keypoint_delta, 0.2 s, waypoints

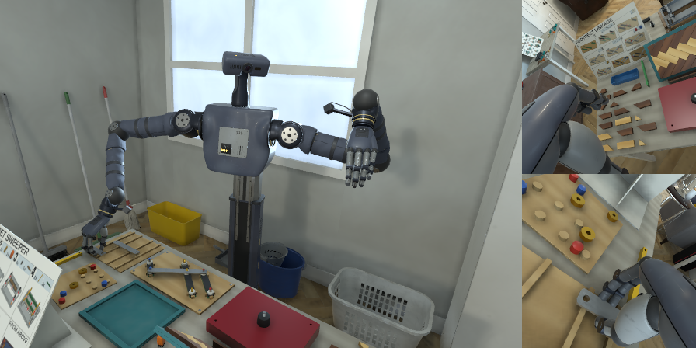R -610 695 1069, 0 100 0, -53 0 -85, 18, tips 14 30 125, 24 63 125, 6 63 125, -10 40 60, -21 39 54. L 264 248 811, 0 100 0, 27 0 96, 96, tips 15 12 123, 21 -106 124, 4 -106 125, -13 -107 122, -28 -104 102. Base. Camera 718, 2 30 95, 100 -6 0

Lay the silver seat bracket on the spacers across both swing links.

R500493500492500488508500512t501512497i499494498m500494498r500501497l500501498 L500500500 B500500500
